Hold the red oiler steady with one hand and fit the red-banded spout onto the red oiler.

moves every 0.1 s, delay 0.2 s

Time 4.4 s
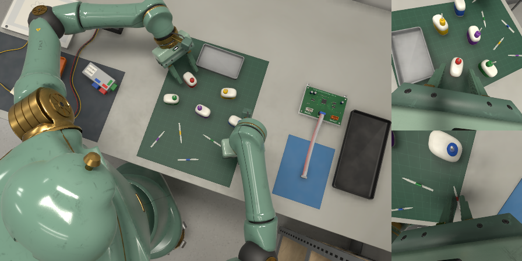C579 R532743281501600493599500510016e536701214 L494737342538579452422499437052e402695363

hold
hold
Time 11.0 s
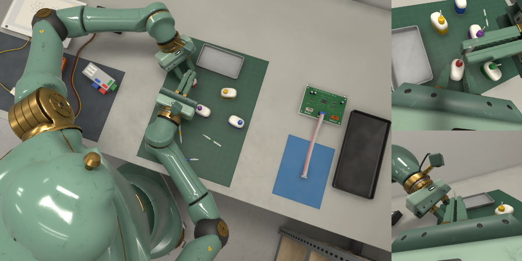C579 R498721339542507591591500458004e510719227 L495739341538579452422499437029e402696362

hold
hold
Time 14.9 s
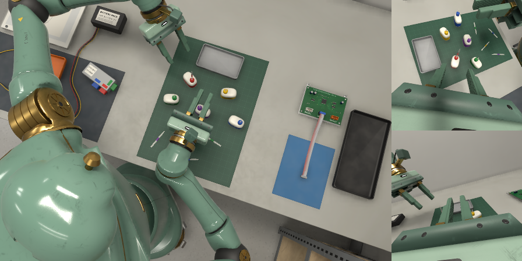C579 R508706319542507591591500458017e523718211 L488714349538579452422500437049e396680366

hold
hold
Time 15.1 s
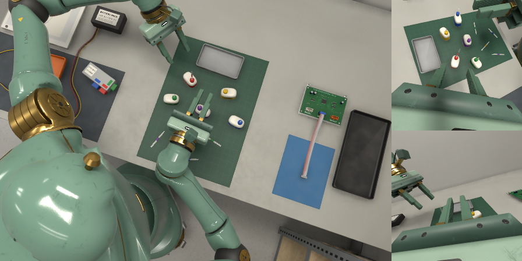C579 R508706319542507591591500458017e523718211 L488714349538579452422500437049e396680366

hold
hold
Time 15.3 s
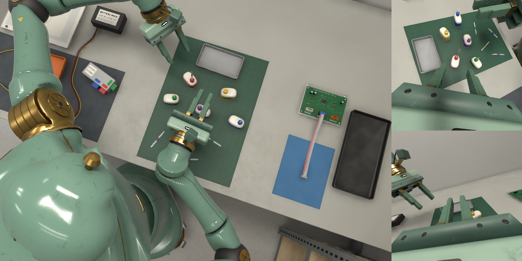C579 R508706319542507591591500458017e523718211 L488714349538579452422500437049e396680366

done
